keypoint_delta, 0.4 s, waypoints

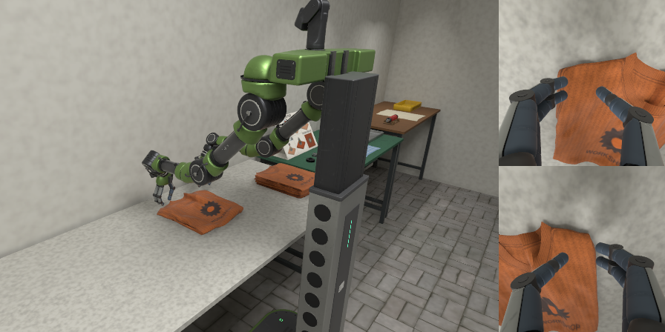R -218 801 1789, -3 100 3, 72 0 70, 40, tips 0 -29 145, 12 28 147, -12 28 147. L -381 801 1576, -4 100 2, 52 0 85, 42, tips 0 30 146, 12 -29 147, -12 -29 146. Base. Camera 1670, 1 36 93, 100 -3 0

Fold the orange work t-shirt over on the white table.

R464528496505500504511500482t500502500i500498500m500498500 L487529516498500495521500494t500501500i500500500m500500500 B500500500
